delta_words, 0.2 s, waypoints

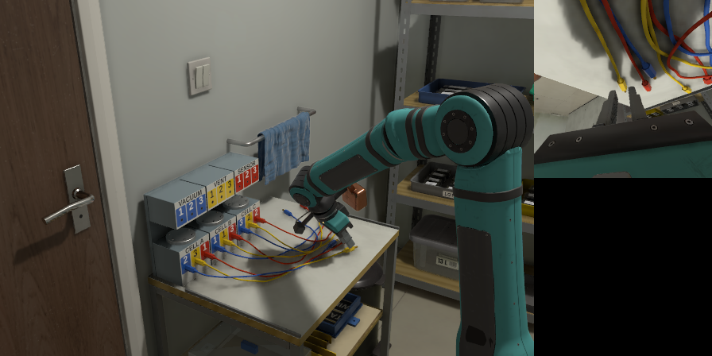R 200 732 1288, 48 84 25, -46 0 89, 20. Base. Camera 769, -1 39 92, 100 2 0

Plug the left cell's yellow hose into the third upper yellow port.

R down 3 tipaway 0 B500500500
